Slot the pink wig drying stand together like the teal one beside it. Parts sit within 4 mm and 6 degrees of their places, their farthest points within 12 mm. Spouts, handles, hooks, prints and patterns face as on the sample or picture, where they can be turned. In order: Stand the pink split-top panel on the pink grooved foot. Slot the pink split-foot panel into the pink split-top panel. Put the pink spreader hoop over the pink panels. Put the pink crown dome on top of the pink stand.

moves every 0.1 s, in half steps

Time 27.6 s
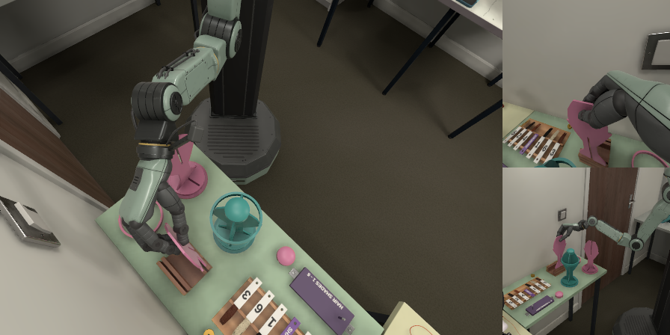C566 R476634269546570446435484425000t521548648i526567650m505563649r484559645e491630402

R497480505
R493456513500498500500
R486432525500494500500t498518493
R479414536500490500500
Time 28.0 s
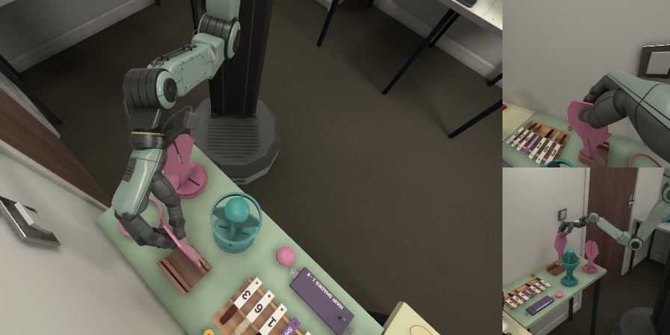C566 R475625272547570446437484424000t521548648i526567650m505563650r484559645e489630401

R477406544500488500500t497518493
R475406550498486500500
R476408556498484501500
R479412561500484502500
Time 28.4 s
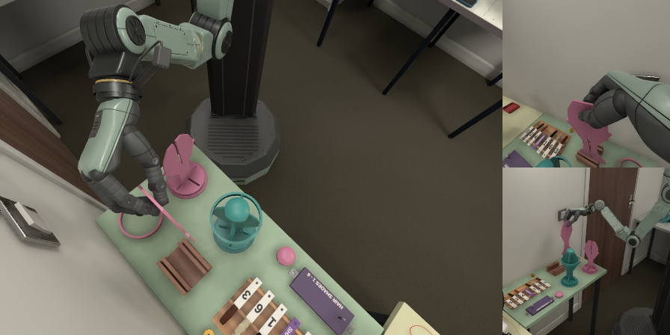C566 R470605283551570450444482419000t521548648i526567650m505563650r484559645e483627398

R480416565500486500500
R480420571500486500500
R483426578500484502500
R487434585500484502500
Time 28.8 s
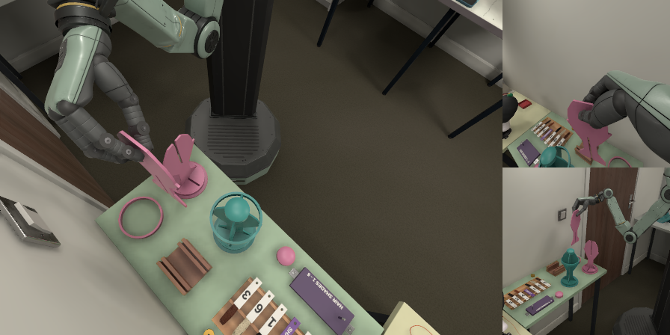C566 R466588298555570455453481414000t521548648i526567650m505563650r484559645e474624396

R491448595500488500500
R494464599500490500500
R501484595t496517493r500500501
R507502582
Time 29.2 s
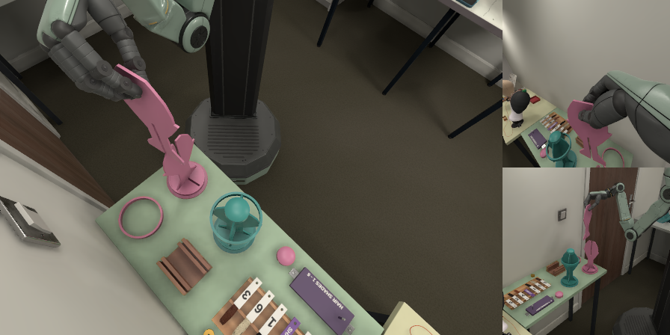C566 R465580319557570458459480411000t521548648i526567650m505563650r484560645e469625402

R507510553
R504514526
R500512508
R500508502
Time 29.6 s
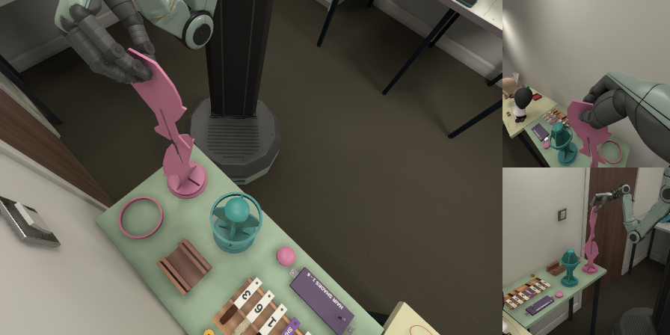C566 R466582327557570458459480411000t521547648i526567650m505563650r484560646e470627407

hold
hold
hold
R500506500502502500500
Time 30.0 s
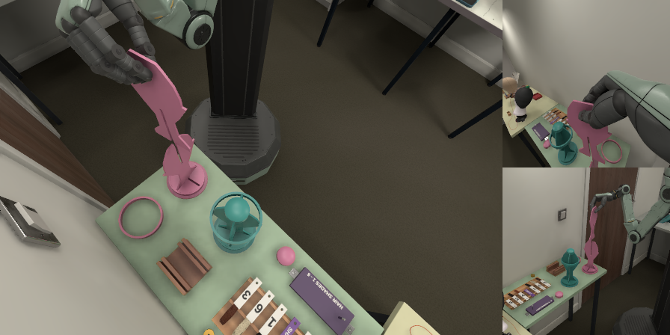C566 R466583327558570458459481411000t521547648i526567650m505563650r484560646e470627407

R500516500504504501500
R500522500504502501500
R500524500
R500526502
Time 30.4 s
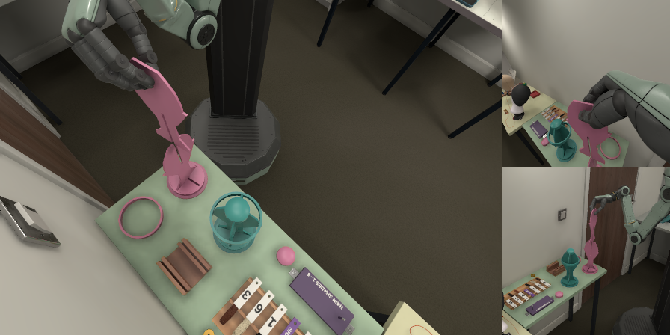C566 R466587327557572459458482411000t521547648i526567650m505563650r484560646e473629409

R500526502
R500522500t495517493
R500518500
hold
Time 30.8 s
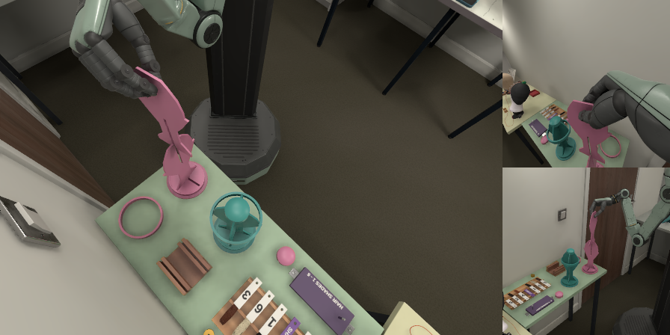C566 R466592327557571459458482411000t521547648i526567650m505563650r484560646e476631413

R500504500
hold
hold
R500518500500502500500
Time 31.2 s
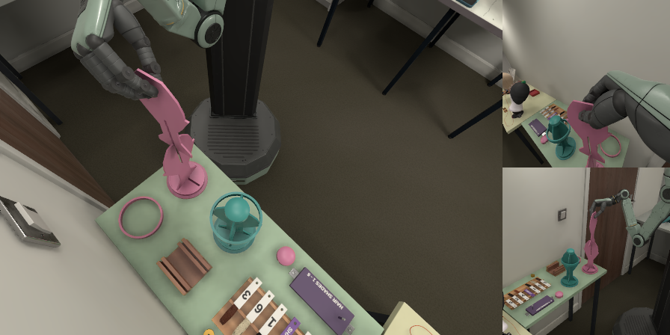C566 R466593327557571459458482411000t520547648i526567650m505563650r484560646e477631413

R500542500
R501562502
R501572502
R500576500
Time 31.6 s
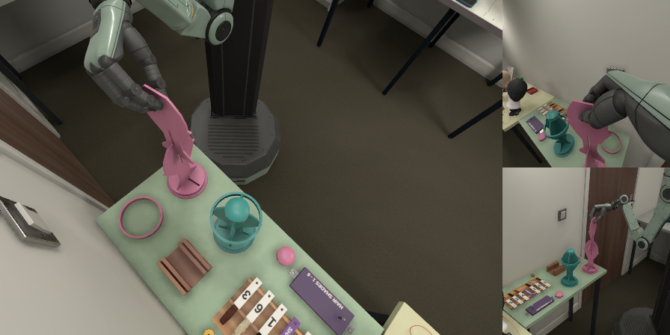C566 R466602327556571459457482411000t521547648i526567650m505563650r484560646e484635421

R498578500
R500580500
R500578502
R497578503t494517494r500499499
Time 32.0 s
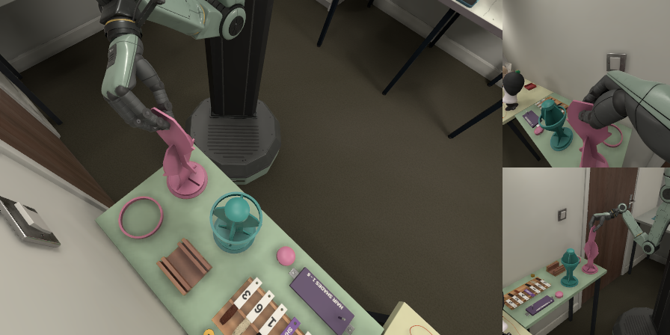C566 R466621327557571459457482411000t521547648i526567650m505563650r484560646e493637430

R495576503500502500500t495513495i500492497m500496498
R495562503t498504498i500497499m500499499
R498546501t500499500i500501500m500501500r500500501
R498524500500500500500r500501500
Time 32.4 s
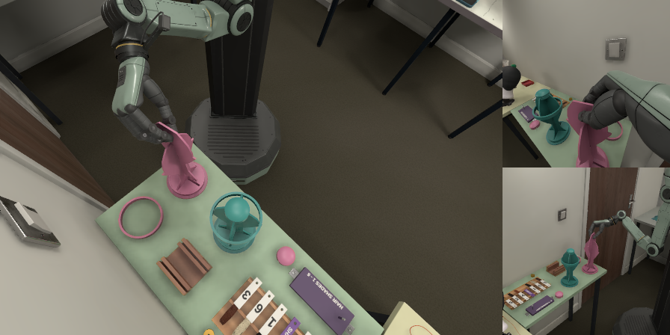C566 R465634328556571458457482412001t521546648i526568650m505564650r484560646e498638435

Ri500501500m500501500
Rt499500500i500501500m500501500r500502500
Rt500498500i500502500m500502500r500503500
Rt500498499i500502500
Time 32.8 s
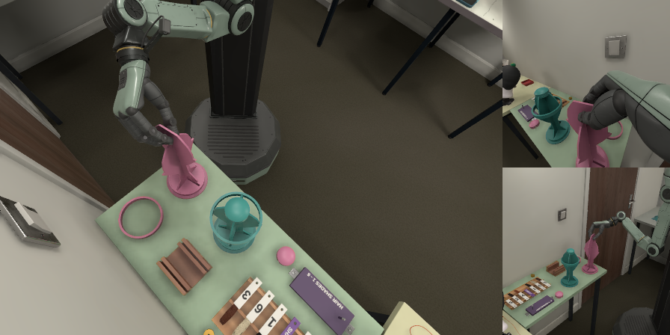C566 R465635328557571458457482412004t521544649i527569650m505566650r484563646e498638435

Ri500501500
R495500503500502498500t499499500m500504500r500503500
R486502507i500499500r500506500
R481506512501504496500t499499501r500507500
